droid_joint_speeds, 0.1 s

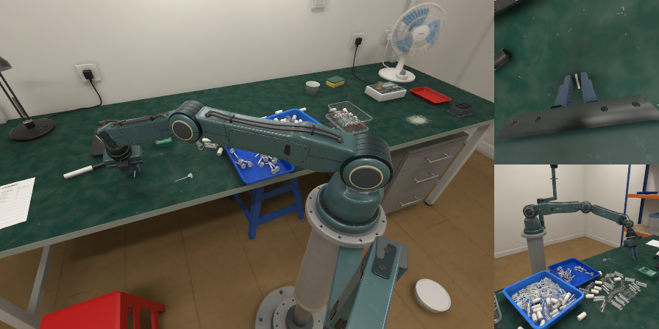R joints -7 82 35 27 50 36, 699 -3 16, 21 -27 -94, -78 -62 0, 17. Camera 55 424 624, 31 -68 -66, -91 -42 0

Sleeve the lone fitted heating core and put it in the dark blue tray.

[0.00, 0.00, 0.00, 0.00, 0.00, 0.00, 0.84]
